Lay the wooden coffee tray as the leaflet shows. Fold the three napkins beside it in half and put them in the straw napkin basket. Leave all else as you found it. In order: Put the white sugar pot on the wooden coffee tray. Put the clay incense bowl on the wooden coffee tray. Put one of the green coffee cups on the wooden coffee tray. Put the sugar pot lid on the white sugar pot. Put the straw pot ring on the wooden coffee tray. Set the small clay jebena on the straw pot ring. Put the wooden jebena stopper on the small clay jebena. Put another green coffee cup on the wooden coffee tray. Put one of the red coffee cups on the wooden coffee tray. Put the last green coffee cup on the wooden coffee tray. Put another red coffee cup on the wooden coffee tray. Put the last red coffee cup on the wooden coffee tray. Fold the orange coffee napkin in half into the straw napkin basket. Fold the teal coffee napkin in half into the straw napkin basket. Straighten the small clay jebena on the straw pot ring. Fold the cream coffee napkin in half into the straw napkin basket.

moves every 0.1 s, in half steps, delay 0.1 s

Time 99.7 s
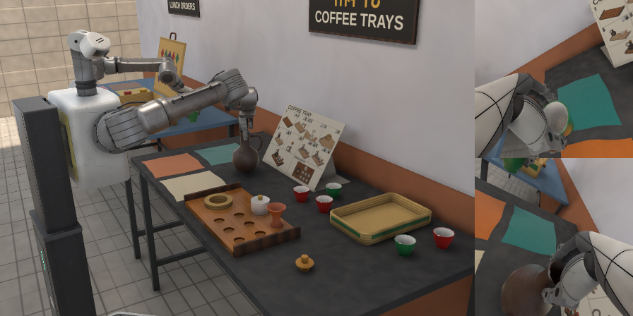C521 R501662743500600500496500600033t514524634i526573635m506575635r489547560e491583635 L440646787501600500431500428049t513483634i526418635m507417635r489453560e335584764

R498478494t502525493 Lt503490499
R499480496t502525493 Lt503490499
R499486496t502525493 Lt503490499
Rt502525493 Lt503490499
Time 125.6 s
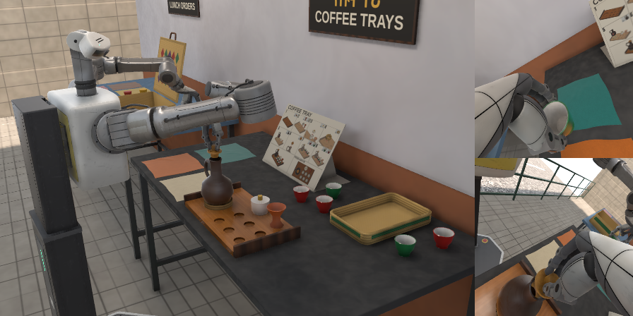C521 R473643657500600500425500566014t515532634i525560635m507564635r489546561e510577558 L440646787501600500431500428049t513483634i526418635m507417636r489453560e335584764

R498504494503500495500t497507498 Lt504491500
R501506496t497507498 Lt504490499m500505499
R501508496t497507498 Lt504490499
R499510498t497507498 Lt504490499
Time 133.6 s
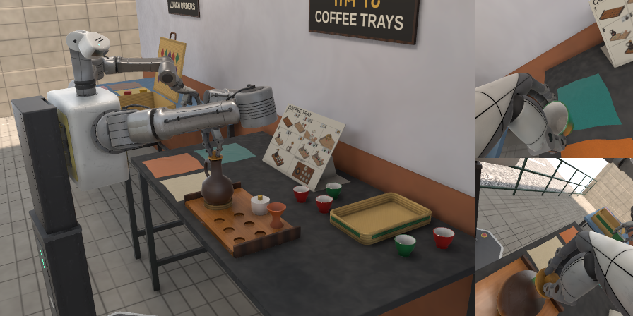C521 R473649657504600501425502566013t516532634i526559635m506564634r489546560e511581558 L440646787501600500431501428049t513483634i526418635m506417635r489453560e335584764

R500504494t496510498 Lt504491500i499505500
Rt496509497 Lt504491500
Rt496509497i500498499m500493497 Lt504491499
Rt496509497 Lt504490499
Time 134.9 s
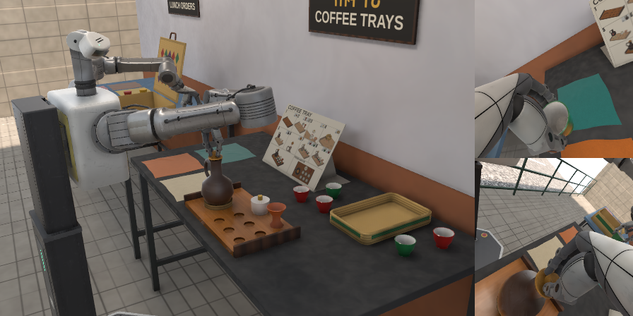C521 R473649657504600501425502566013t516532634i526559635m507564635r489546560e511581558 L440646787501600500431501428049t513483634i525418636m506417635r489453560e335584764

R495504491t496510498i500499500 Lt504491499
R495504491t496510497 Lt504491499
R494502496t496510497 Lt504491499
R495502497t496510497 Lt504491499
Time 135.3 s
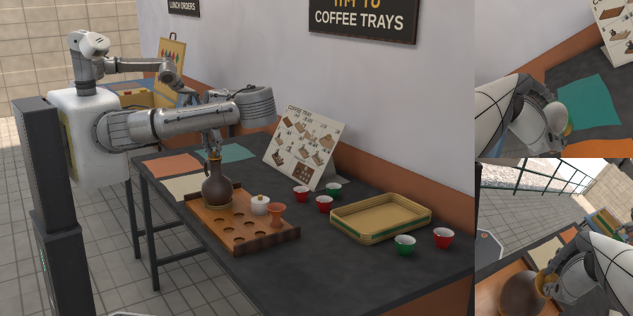C521 R472649656504600501425502566013t516532634i526559635m507564635r489546560e511581557 L440646787501600500431500428049t513483634i525418636m506417635r489453560e335584764

Rt496510497 Lt504491499
R497498499t496510497 Lt504491499
R498500501t496510497 Lt504491499
R500504500t497508498m500495498 Lt504491499
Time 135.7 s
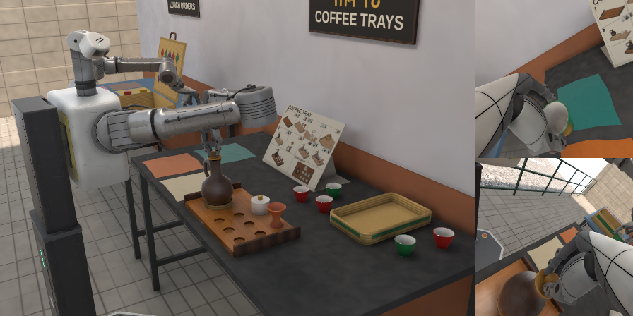C521 R472649657504600501425502566013t516532634i526560636m507564635r489546560e511581558 L440646787501600500431500428049t513483633i525418636m506417635r489453560e335584764

Rt497507498i499499499m500496498 Lt503491500
R498506494t497508498i499499499 Lt503491500
R497504497t497509497m500495498 Lt503490499
R497502499t497511497i500498499 Lt503490499
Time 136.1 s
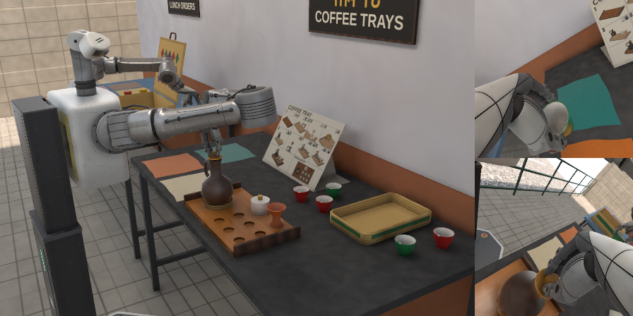C521 R472649657504600501425503566014t515532634i525559635m507563634r489546560e511581558 L440646787501600500431501428049t513483634i525419636m506417635r489453560e335584764

R499500498t497511497 Lt503490499
R499502496t497511498 Lt503491499
R499504496t497510498i499498500 Lt503491499
Rt497509498i499499500 Lt503491499
R499506496t497510497m499495498 Lt503490499
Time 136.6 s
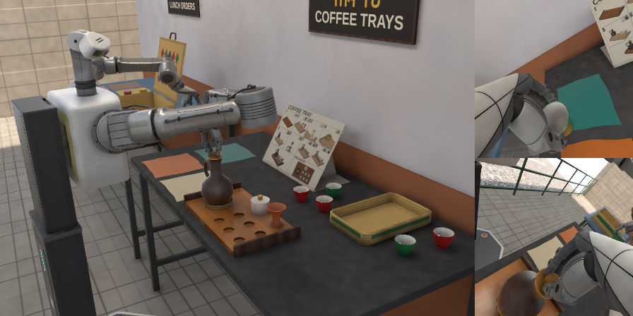C521 R472649657504600501425503566013t515532634i526559635m507564635r489546560e511581558 L440646787501600500431500428049t513483634i525418636m506417635r489453560e335584764

Rt497511497i500498499 Lt503490499
R498502501t497511497 Lt503491499
R499502498t497511497 Lt503491499
Rt497511497i499499500 Lt503491499
R499504496t497511497 Lt503490499
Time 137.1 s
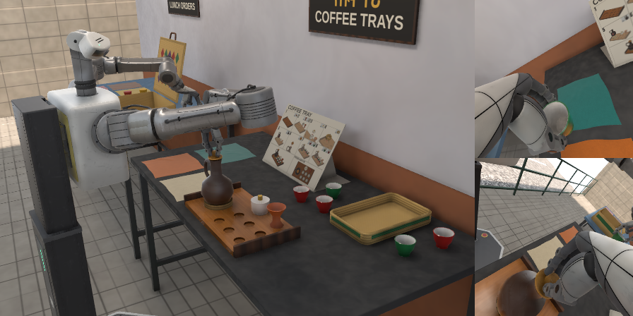C521 R472649657504600500425503566013t516532634i526559635m507563634r489546560e511581559 L440646787501600500431500428049t513483634i525418636m506417635r489453560e335584764

R499506496t497510497 Lt503490499
Rt497510497 Lt503491499
R499506498t497511497 Lt503491499
R502502499t496511497
Rt496511497
R501504497t496510497
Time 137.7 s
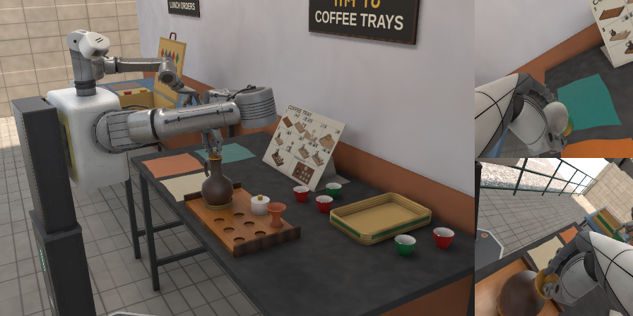C521 R473649657504600500425502566013t516532634i525559635m506563635r489546560e511582558 L440646787501600500431501428049t513483634i525418636m506417635r489453560e335584764

Rt496510497
R501506496t496510498
Rt496510498
R502504499t496510498
R503502497t496510497i500498499
Rt496510497m500494498
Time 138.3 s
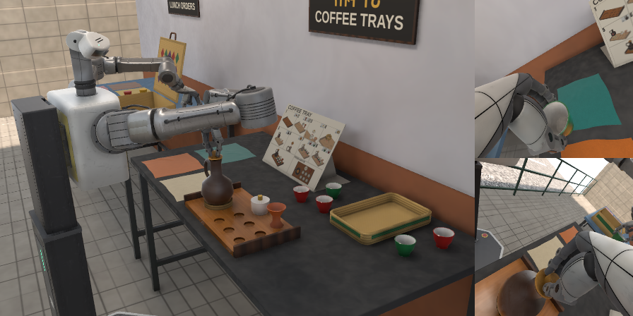C521 R473649657504600500425503566013t516532634i525560635m506564635r489546560e511582558 L440646787501600500431501428049t513483634i525418636m506417635r489453560e335584764

Rt496509497
R501504496t496509497
R501506496t496509497
Rt496509497
R505502496t496509498i499498500
R503502495t496509498
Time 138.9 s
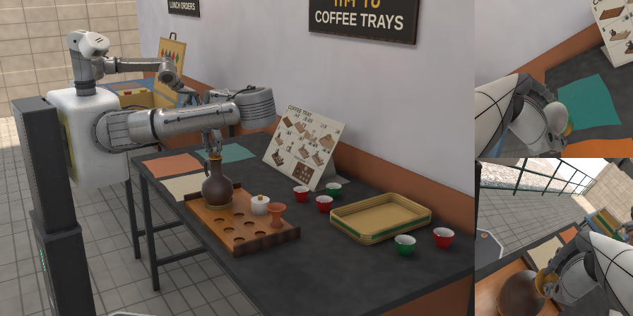C521 R473649657504600501425502566013t516533634i526560635m507564635r489546560e511582558 L440646787501600500431501428049t513483634i525418636m506417635r489453560e335584764

R501504496t496509498
Rt496509497
R501506496t496509497
Rt496509498m500493497
R501504496t496509498
R504502494t496509498
R506502494t496509497
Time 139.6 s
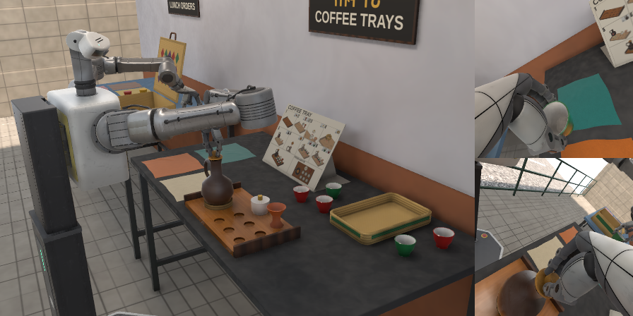C521 R473649657503600501425502566013t516533634i525560635m507564635r489546560e511582558 L440646787501600500431500428049t513483634i525418636m506417635r489453560e335584764

R506500492t496509497
R501498491t496509497
R500500494t496509498
R499500496t496509498i500497499
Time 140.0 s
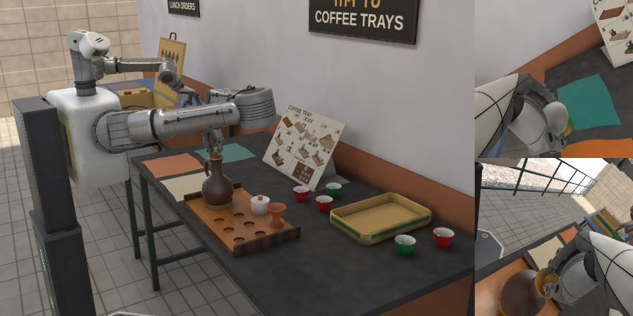C521 R473649656503600501425502566013t516532634i525560635m507564635r489546560e511582557 L440646787501600500431500428049t513483634i525418636m506417635r489453560e335584764

R495498497t496509498i500498499
R495500497t496509497
R499502496t497508498m499494498
R501504496t497506498m499495498
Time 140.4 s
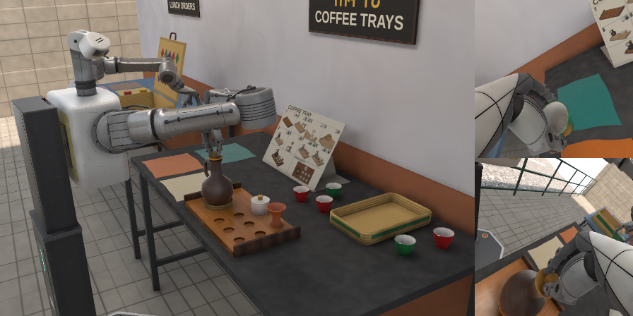C521 R473649656504600501425502566013t516533634i526560635m507564635r489546560e511582557 L440646787501600500431500428049t513483634i525418636m506417635r489453560e335584764

R501506496t497507498r500500501
Rt497508498
R502504493t497509498m500494497
R499502492t497509498i499497499r500500499
Rt497509498
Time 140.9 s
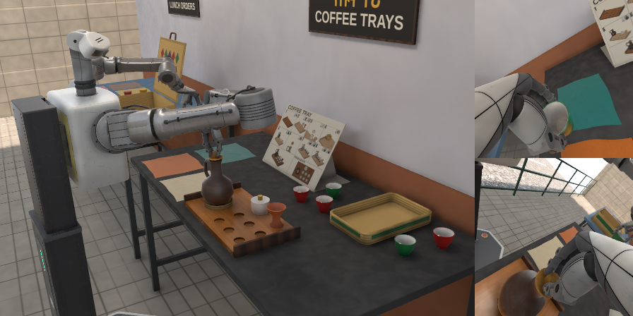C521 R473649656504600501425502566013t516533634i526560635m507564635r489546561e511582557 L440646787501600500431500428049t513483634i525418636m506417635r489453560e335584764

R498500494t497509498
R497498497t497509498
R495500497t497509498
Rt496508498i500498499m500494498
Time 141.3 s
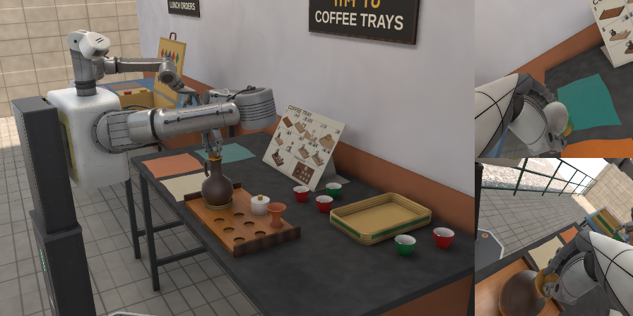C521 R473649656504600501425502566013t516533634i526560635m507564635r489546560e511582557 L440646787501600500431500428049t513483634i525418636m506417635r489453560e335584764

R496496499t497507498m500495498
R496498499t497508498
R497502499t497507498
R499504496t497506498i499499500m500495498r500500501
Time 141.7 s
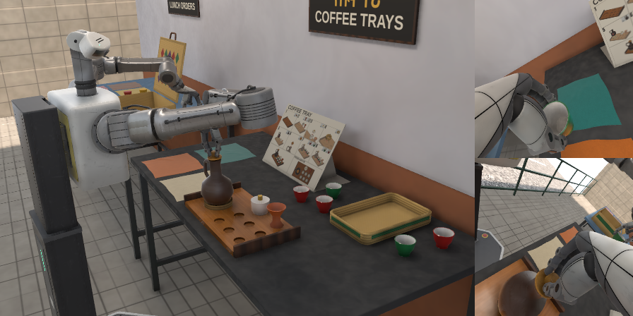C521 R472649656504600500425503566013t516532634i526560635m507564635r489546560e511582558 L440646787501600500431500428049t513483634i525418636m506417635r489453560e335584764

R499506496t497507498
R498506494t497508498i499498500m500495498
Rt497510497m500495498
R497502497t497510497m500494498r500500499
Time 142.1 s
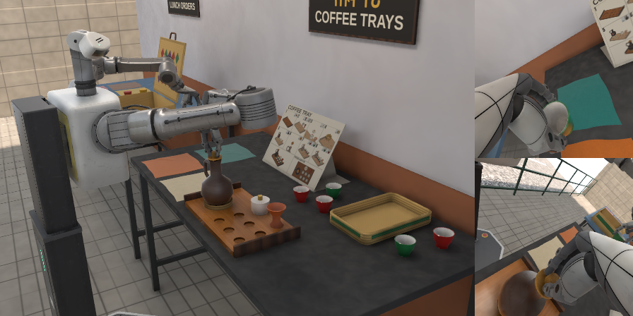C521 R472649656504600501425503566014t515532634i525560635m507564635r489546561e511582558 L440646787501600500431501428049t513483634i525418636m506417635r489453560e335584764

R497500499t497510497
R497500499t497510498i500498499
R498498501t497510498
Rt497510498
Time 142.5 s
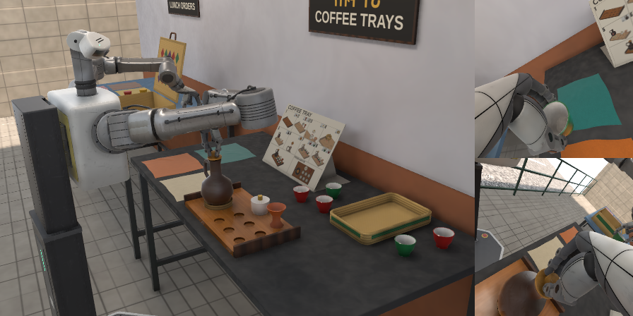C521 R472649657504600500425503566013t515532634i526559635m507564635r489546560e511582558 L440646787500600500431500428049t513483634i525418636m506417635r489453560e335584764

R499502498t497510497
Rt497507498i499499500m499496498 Lt500491499m501504499
R499504496t497508498r500500501 Lt500491499
Rt497509498m499495498 Lt500491499
R497504499t497510497i500498499m500495498 Lt500491499
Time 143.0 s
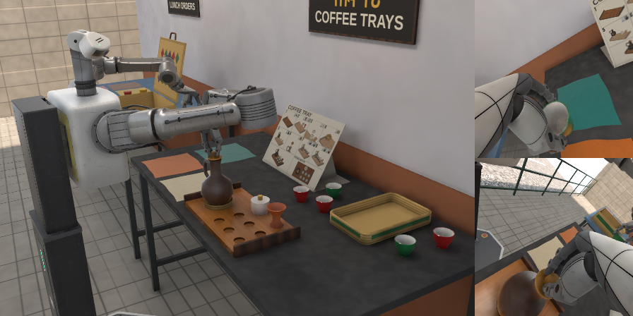C521 R472649657504600500425503566014t515532634i525560635m506563635r489546561e511582558 L440646787501600500431501428049t513483634i525418636m507417635r489453560e335584764

Rt497511497 Lt500491499
R498500501t497511497r500500499 Lt500491499
R500500500t497511497 Lt500491499
Rt497511497 Lt500491499
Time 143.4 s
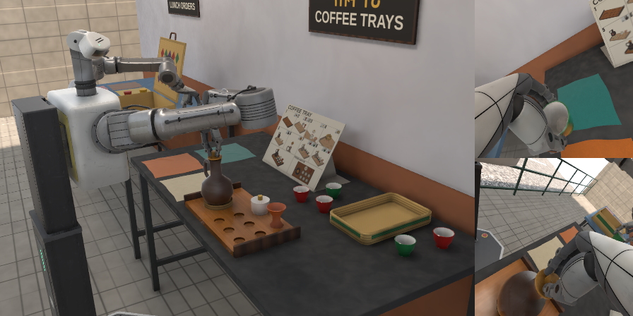C521 R472649657504600500425503566014t515532634i526559635m507563635r489546561e511582559 L440646787501600500431500428049t513483634i525418636m507417635r489453560e335584764

R500498500t497511498 Lt500491499
Rt497511498 Lt500491499
R500502500t497509498i499499500 Lt500491499
R499504498t497507498m500496498 Lt500491499
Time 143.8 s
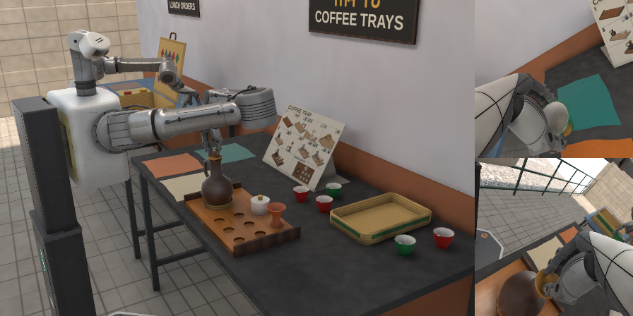C521 R472649657504600500425503566013t516532634i526560635m507564635r489546560e511582559 L440646787501600500431500428049t513483634i525418636m507417635r489453560e335584764

Rt497508498m500495498r500500501 Lt500491499
Rt497510497i500497499 Lt500491499
R501500497t497511497 Lt500491499i500504499
R504500499t497511497 Lt500491499
R502500499t497510497i499498499r500500499 Lt500491499
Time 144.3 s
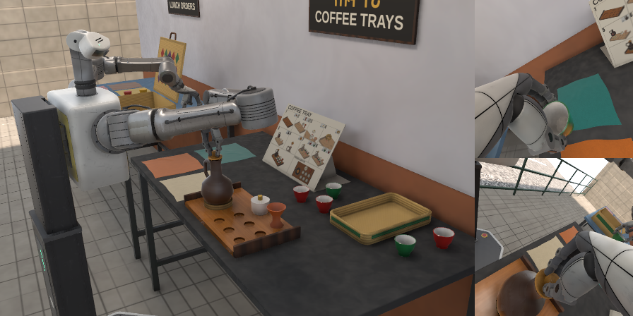C521 R472649657504600500425503566013t515532634i526559635m507564635r489546561e511582559 L440646787501600500431500428049t513483634i525418635m507417635r489453560e335584764

R500496500t497510497m499494497 Lt500491499
R501498497t497510497
R501502496t497508498m500495498
R501504496t497507498i500498499
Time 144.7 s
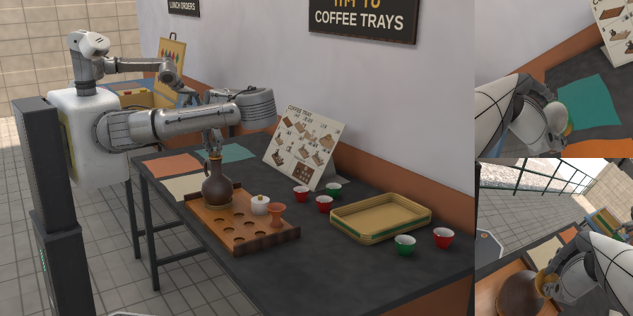C521 R473649658504600500425502566013t516532634i525560635m507564635r489546560e511582559 L440646787501600500431500428049t513483634i526418635m507417635r489453560e335584764

Rt497508498m500495498
R501504497t497510498
R499506498t497510497
Rt497510497m499494497
Rt497510497
R501506497t497510498
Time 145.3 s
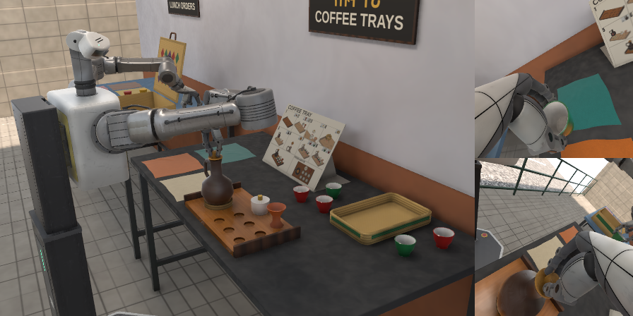C521 R473649657504600500425503566013t516532634i526560635m506563634r489546560e511582558 L440646787501600500431501428049t513483634i526418635m507417635r489453560e335584764

Rt497510498
R499504498t497510498m500495498
R499504498497500499500t497510498
Rt496510497
Rt496510497
Rt496510497
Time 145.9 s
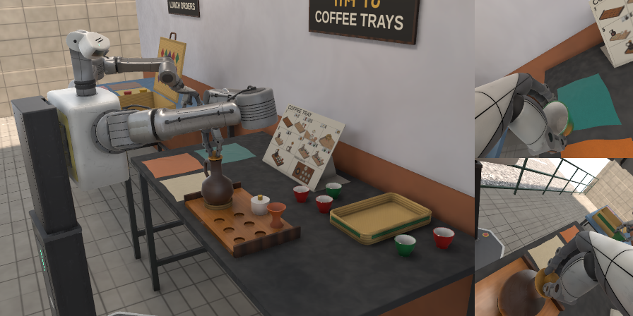C521 R473649657504600499425504566013t516532634i526560635m506564634r489546560e511582559 L440646787501600500431500428049t513483634i526418635m507417635r489453560e335584764

Rt496510497
Rt496510497
Rt496510497
R501508497t496510497
R501512497t496510497
R501514497t496510497i499499500
R501516497t496511497
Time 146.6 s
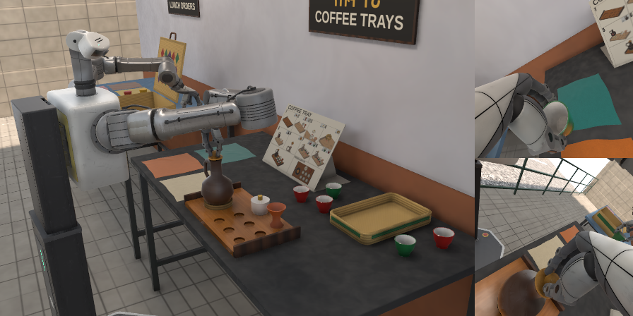C521 R473649657504600499425504566013t515532634i526559634m506563634r489546560e511582559 L440646787501600500431501428049t513483634i526418635m507417635r489453560e335584764

R501518497t501511498i499497499m500496499
hold
R501516496
R501518496
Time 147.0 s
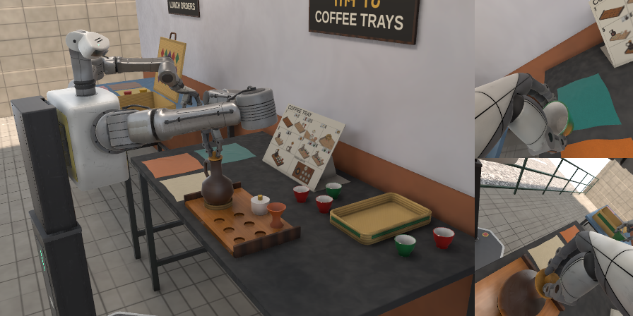C521 R473650657505600499425504566013t515532634i526559634m507563635r489546560e511583559 L440646787501600500431501428049t513483634i526418635m507417635r489453560e335584764

hold
hold
R503518497
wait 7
R503520497
R503524497
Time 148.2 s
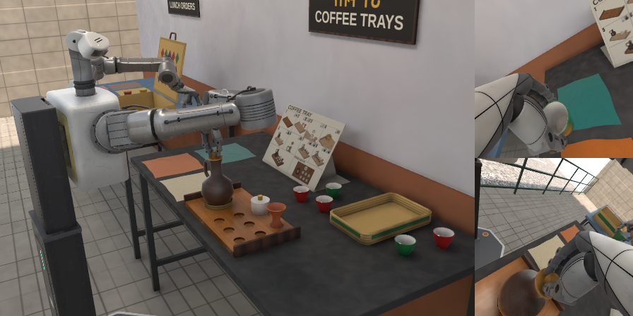C521 R473650657505600499425504566013t515532634i526559634m507563635r489546560e511583559 L440646787501600500431501428049t513483634i526418635m507417635r489453560e335584764

R503528497
R503528497
hold
R503530497499500503500
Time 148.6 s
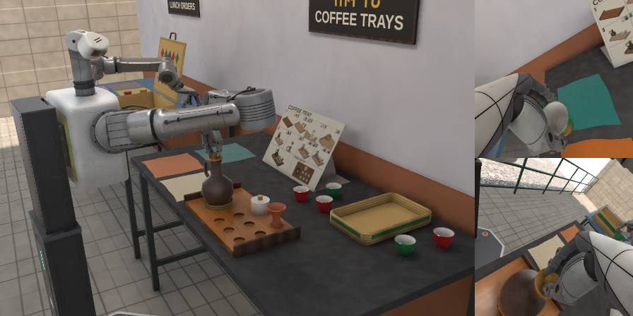C521 R473650657505600500425504566013t515532634i526559634m507563635r489546560e511583559 L439646787501600500431501428049t513483634i526418635m507417635r489453560e335584764

hold
hold
Lt503490499m499505499
hold
hold
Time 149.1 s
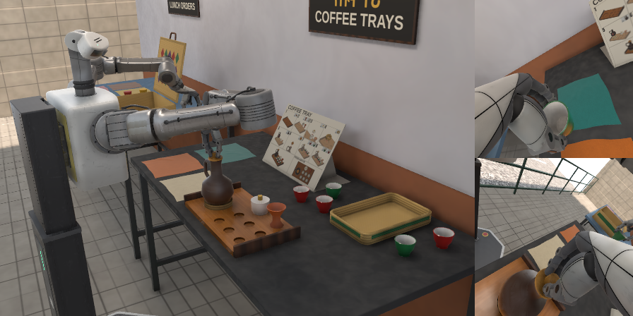C521 R473650657504600499425504566013t515531634i525559634m507563634r489546560e511583560 L439646787501600500431501428049t513483634i526418635m507417635r489453560e335584764

hold
hold
R503532495
R503530495
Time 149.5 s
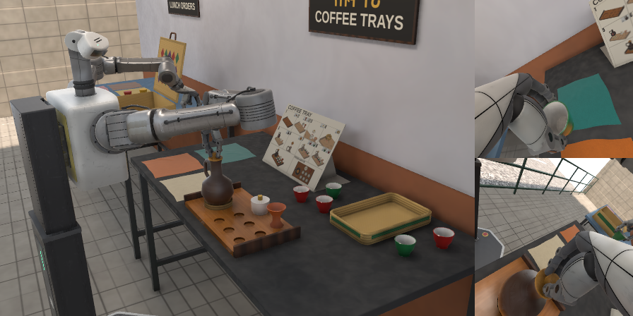C521 R473650657504600499425504566013t515531634i525559634m507562634r489546560e511583560 L439646787501600500431501428049t513483634i526418635m506417635r489453560e335584764

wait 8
R503526495
R503522495
R503518495
R503514495
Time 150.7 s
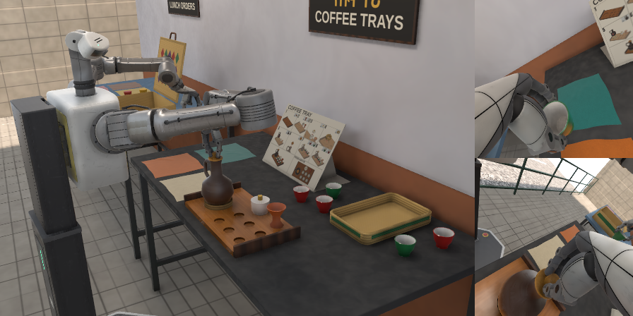C521 R473650657504600499425504566013t515531634i526559634m507562634r489546560e511583559 L440646787501600500431501428049t513483634i526418635m506417635r489453560e335584764

R503512495
R503508495
R501506496
R501504496
hold
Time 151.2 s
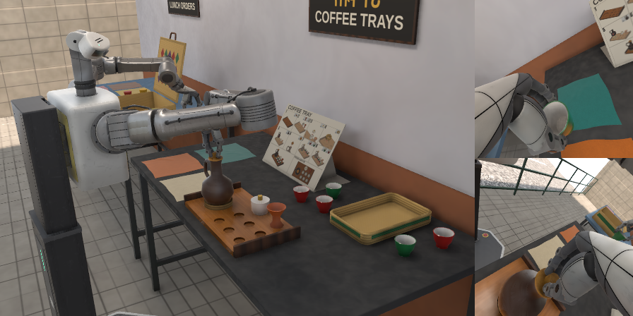C521 R473650657504600499425503566013t515532634i526559634m507563635r489546560e511583559 L440646787501600500431501428049t513483634i526418635m506417635r489453560e335584764

hold
R499502496
hold
hold
Rt501509498
Rt501510498i499496499m500495498
Rt501510497
Rt501510497
Rt501510497
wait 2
R501500497
hold
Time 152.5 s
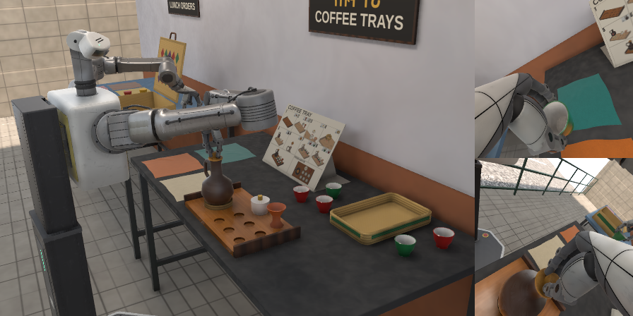C521 R473650657504600499425503566013t515532634i526559635m507564635r489546560e511583559 L440646787501600500431500428049t513483634i526418635m506417635r489453560e335584764

hold
R499498496
hold
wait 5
R499498498499504498500t501515496i498494498m499493497
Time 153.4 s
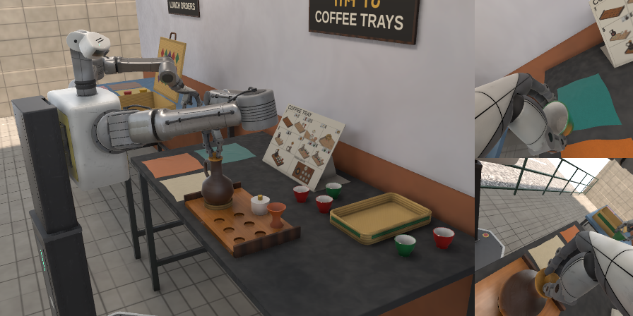C521 R473650657504600499425503566013t516532634i526559635m507564635r489546560e511583559 L440646787501600500431500428049t513483634i526418635m506417635r489453560e335584764

R499498498499506498500t502517495i498493497m499492496
R499498496500508500500t502517495i498492497m500491496
R499498496500508500500t501517495
R499498498502510499500t501517495
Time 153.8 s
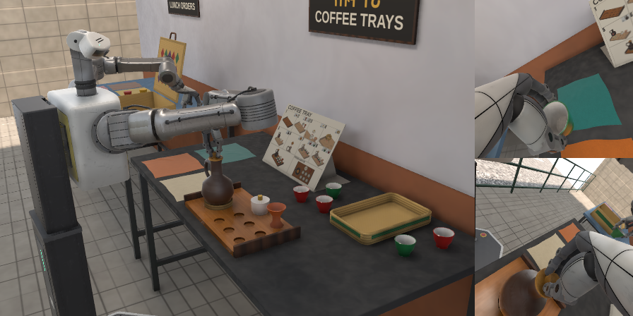C521 R473650657504600498428504569013t516532634i525559635m507563635r489546560e511583559 L440646787501600500431500428049t513483634i526418635m506417635r489453560e335584764

R499498498502510499500t501517495
R499498496500510500500t501517495
R499498496500510500500t501517495
Rt501517495
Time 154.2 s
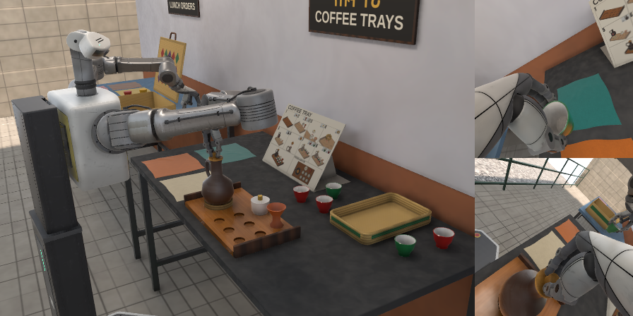C521 R473650657504600498433504574013t516532634i525559635m507563635r489546560e511583557 L440646787501600500431500428049t513483634i526418635m506417635r489453560e335584764

R499498498500504500500t501517495
Rt501517495
Rt501517495
Rt501517495
Rt501517495
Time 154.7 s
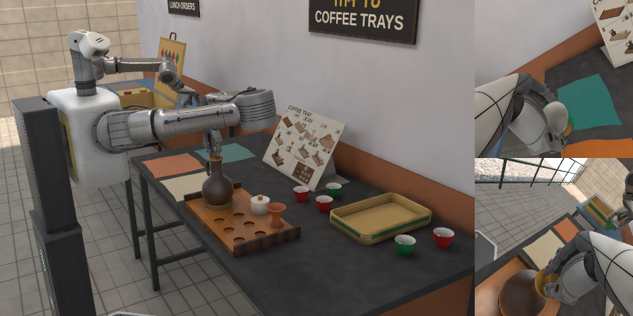C521 R473650657504600498435504576013t516532634i525559635m507563635r489546560e511582557 L440646787501600500431500428049t513483634i526418635m506417635r489453560e335584764

Rt501513497i499494498m499493498
Rt500504499i500498499m500498499
Rt500499500i500501500m500501500
hold
Rt500499500i499501500m500501500
Ri500501500
Rt500497500i500503500m500503500
Rt499494500i500510500m500508500r500499503
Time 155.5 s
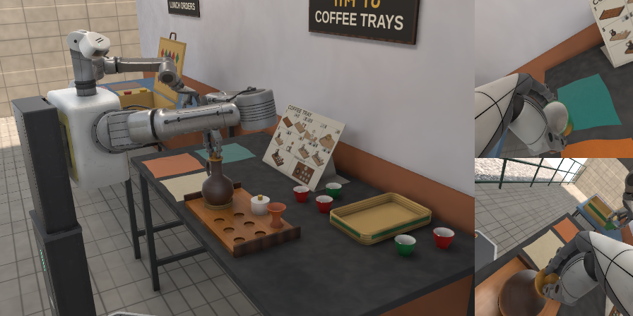C521 R473650657504600498435504576017t515530634i525561635m507565635r489546560e511582557 L440646787501600500431500428049t513483634i526418635m506417635r489453560e335584764

Rt499492500i500517500m500512500r500498506
Rt499491500i500516500m500512500r500498508
Ri500514500r500498507
Rt500497500i500506500r500499505
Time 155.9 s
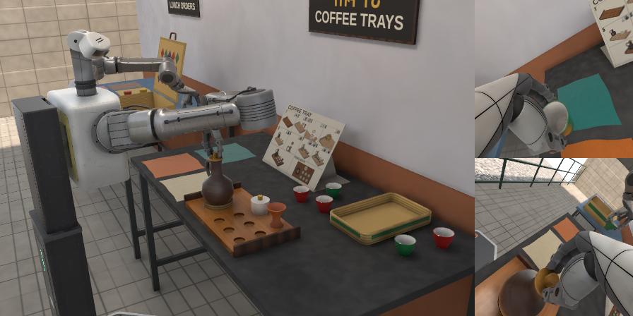C521 R473650657504600498435504576038t514522634i525576635m507577635r489544566e511582557 L440646787501600500431500428049t513483634i526418635m506417635r489453560e335584764

Rt500501500i500501500r500500503
hold
hold
hold
R499484496t499497500i500503501m500504500
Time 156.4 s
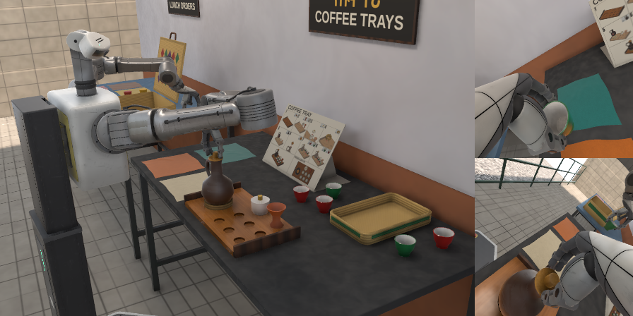C521 R473650657504600498435504576044t514521634i525581635m507580635r489544571e511582557 L440646787501600500431500428049t513483634i526418635m506417635r489453560e335584764

R499466496t499493499i500507500m500507500
R501444497500502500500t498490499i500509500m500510500
R509436497500506500500t498489500i500511500m500511500e490464491
R532450494500516500500t498489500i500511500m500511500e489470480
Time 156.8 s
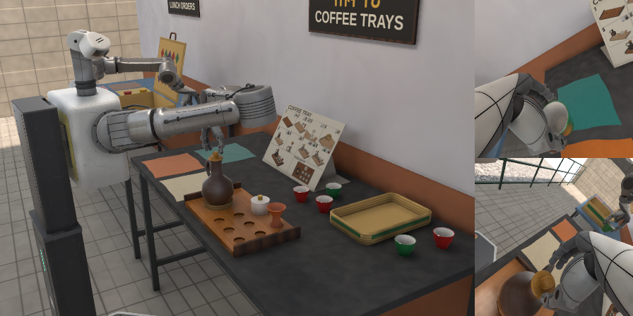C521 R473643657504600498435504576056t513515634i525587635m507587635r489544571e510579556 L440646787501600500431500428049t513483634i526418635m506417635r489453560e335584764

R552474491503526501500t498489500i500511500m500511500e490486470
R566496488503530501500
R570510489503532501500
R570516489500532500500
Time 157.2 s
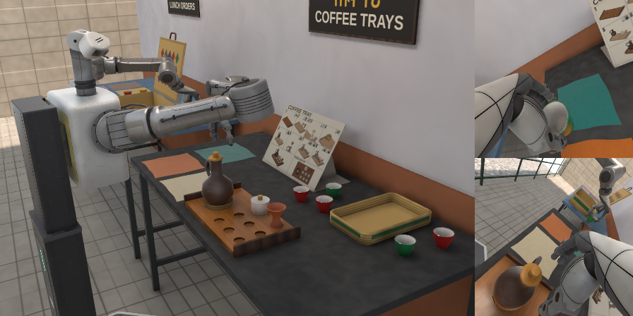C521 R483637656503600499448503586082t511502634i525600635m507600635r489544571e508575550 L440646787501600500431501428049t513483634i526418635m506417635r489453560e335584764

R568514490500532500500
R568514490502532499500
R568514490502532499500
R568514490502532499500
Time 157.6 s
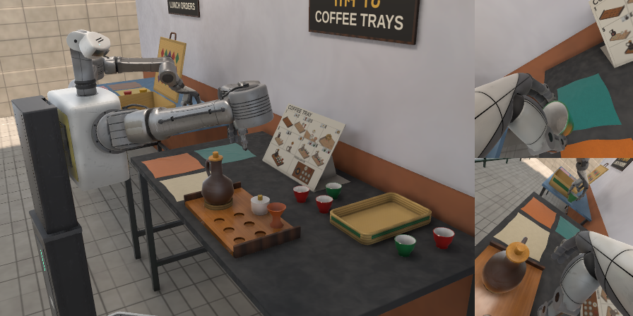C521 R498640655502600498470502595085t510500634i525601635m507601635r489544571e507577545 L440646787501600500431500428049t513483634i526418635m506417635r489453560e335584764

R568514490502532499500
R568514490502532499500e499504496
R566514490502532499500
R570516494502532499500
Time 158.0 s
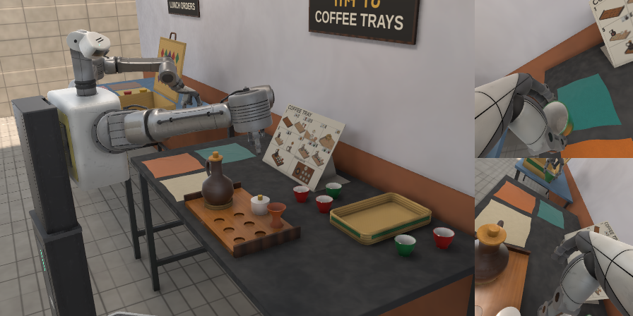C521 R513644653501600499493501600085t510500634i525601635m507601635r489544571e506579542 L440646787501600500431500428049t513483634i526418635m506417635r489453560e335584764

R570518495502532499500
R571522499502532499500
R575526502501532497500
R577528508501532497500
